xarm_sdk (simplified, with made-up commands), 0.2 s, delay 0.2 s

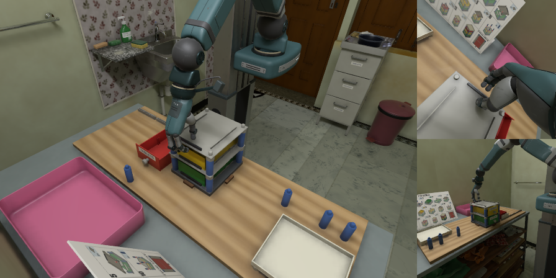R 139 -594 1036, 3 34 -94, 1 -94 -34, 28, tips 15 25 124, 24 68 125, 6 68 125. Base. Camera 519 -990 1486, -48 62 -63, 78 62 2
arm.set_servo_cartesian([139.0, -593.7, 1035.6, -160.1, -1.8, 0.0])
arm.set_gripper_position(246)
arm.move_thumb(15.0, 25.4, 123.9)
arm.move_index(23.9, 68.1, 125.3)
arm.move_middle(6.5, 68.2, 125.3)
base.move(0.0, 0.0, 0.0)

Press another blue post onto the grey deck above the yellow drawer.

arm.set_servo_cartesian([108.9, -611.3, 1052.2, -163.3, -1.8, -1.8])
arm.set_gripper_position(297)
arm.move_thumb(15.0, 22.4, 123.9)
arm.move_index(23.9, 71.1, 125.3)
arm.move_middle(6.5, 71.2, 125.3)
base.move(-0.1, 0.0, 0.0)
